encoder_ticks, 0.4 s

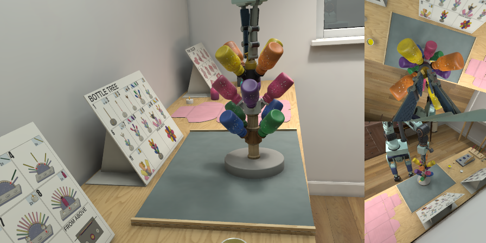R joints -22 24 15 85 -6 71 -13, 468 280 345, 0 0 -100, 77 -63 0, 15. Torso joints 414. Base. Camera 59 1218 458, 55 -79 -28, -83 -55 -8
1798,2323,2214,3016,1978,2858,1895,15,414,0,0,2048

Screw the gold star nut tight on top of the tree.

1718,2318,2101,3015,2029,2859,2482,14,414,0,0,2048
